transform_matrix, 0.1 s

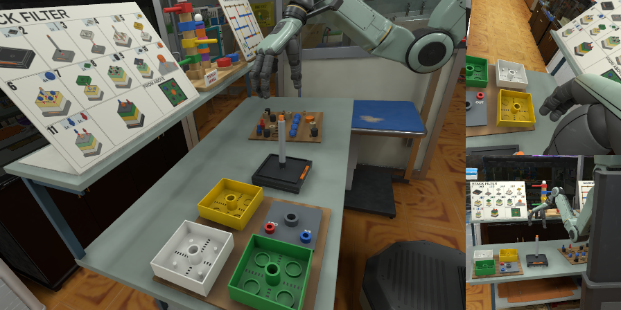R 578 282 294, -6 5 -100, 51 86 1, 91, tips 20 1 151, 30 110 150, 8 113 150, -13 49 79. Base. Camera 316 914 494, 50 -70 -50, -85 -52 -12
matrix: -0.859 0.508 -0.064 0.578 0.506 0.861 0.049 0.282 0.080 0.010 -0.997 0.294; gripper: 0.091; thumb: 0.020 0.001 0.151; index: 0.030 0.110 0.150; middle: 0.008 0.113 0.150; ring: -0.013 0.049 0.079
base: 0.000 0.000 0.000

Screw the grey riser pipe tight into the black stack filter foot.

matrix: -0.914 0.400 -0.073 0.578 0.399 0.917 0.027 0.282 0.078 -0.005 -0.997 0.285; gripper: 0.080; thumb: 0.020 0.003 0.149; index: 0.030 0.100 0.150; middle: 0.008 0.102 0.150; ring: -0.013 0.049 0.080
